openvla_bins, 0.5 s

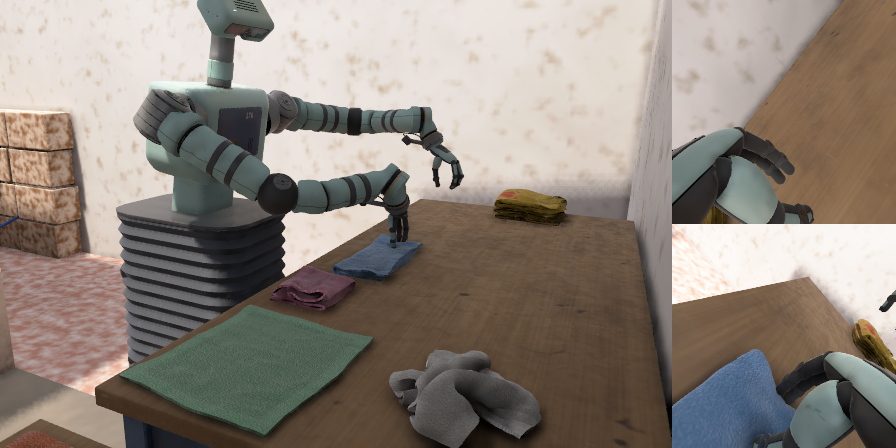R 161 47 1427, -1 97 26, 43 -23 87, 42, tips 12 12 104, 18 67 106, 4 66 106. L 312 -113 1552, -1 97 25, -81 -15 56, 32, tips 12 -17 105, 18 -61 106, 4 -62 105. Base. Camera 1214, 1 -97 -25

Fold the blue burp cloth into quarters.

128 128 128 128 128 128 72 128 137 128 128 118 128 128 119 127 128 128 128 128 128 128 101 128 128 128 128 128 128 128 128 128 128 128 128
